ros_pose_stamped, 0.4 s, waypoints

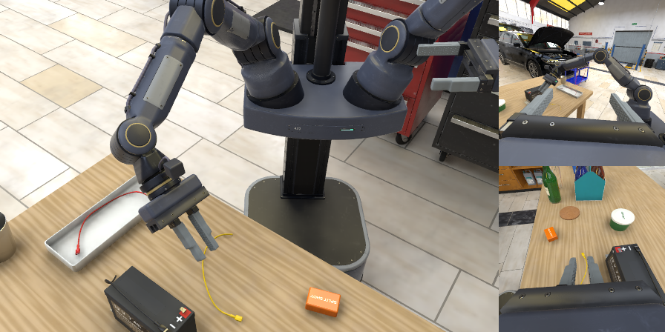R 705 -277 132, 51 56 -65, 76 -64 5, 21. L 453 122 353, -4 -100 -7, -100 4 0, 110. Camera 1191 -189 779, -74 -2 -68, -3 100 0
right_pose: {position: {x: 0.7052, y: -0.2773, z: 0.1325}, orientation: {x: -0.819, y: -0.392, z: -0.387, w: 0.157}}
right_gripper: {position: 0.0209}
left_pose: {position: {x: 0.4532, y: 0.1217, z: 0.3530}, orientation: {x: 0.505, y: -0.529, z: 0.472, w: 0.492}}
left_gripper: {position: 0.1100}

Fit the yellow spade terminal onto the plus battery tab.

right_pose: {position: {x: 0.7402, y: -0.2517, z: 0.0379}, orientation: {x: -0.798, y: -0.428, z: -0.385, w: 0.175}}
left_pose: {position: {x: 0.4532, y: 0.1215, z: 0.3531}, orientation: {x: 0.505, y: -0.529, z: 0.472, w: 0.492}}
